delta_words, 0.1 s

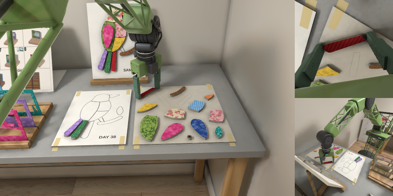R -19 491 777, 0 100 0, 73 0 68, 90. Camera 503, -2 56 83, 100 4 0

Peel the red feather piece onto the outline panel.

R right 0 close 14
